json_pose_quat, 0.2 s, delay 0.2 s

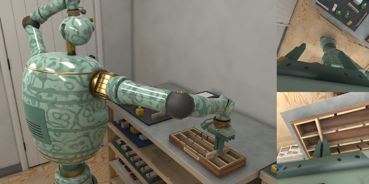R 352 -603 64, 0 -1 -100, 33 94 -1, 5. L 287 239 485, 10 0 -100, 0 -100 0, 110. Base. Camera -588 -940 680, 72 61 -34, 64 -77 -1
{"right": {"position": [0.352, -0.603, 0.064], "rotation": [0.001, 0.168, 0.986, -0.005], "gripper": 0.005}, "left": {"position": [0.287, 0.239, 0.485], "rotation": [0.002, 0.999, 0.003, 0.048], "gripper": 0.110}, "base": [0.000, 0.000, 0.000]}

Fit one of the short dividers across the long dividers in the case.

{"right": {"position": [0.352, -0.603, 0.053], "rotation": [-0.005, 0.167, 0.986, -0.005], "gripper": 0.000}}
